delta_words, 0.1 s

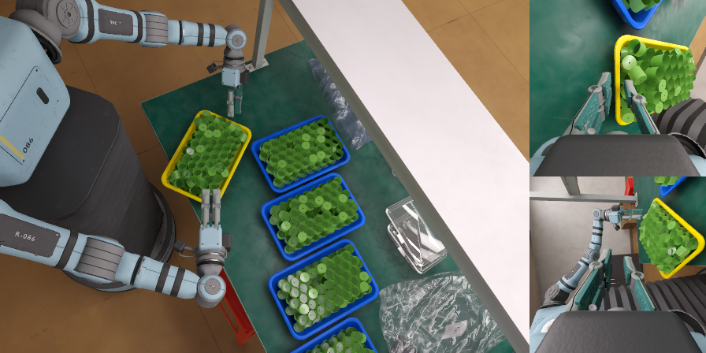R -24 964 300, -4 21 98, 1 98 -21, 19. L 26 1147 664, 2 82 -57, -34 -53 -78, 21. Camera 1219, 11 93 35, 99 -11 0

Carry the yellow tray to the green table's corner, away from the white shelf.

R left 1 down 6 L up 1
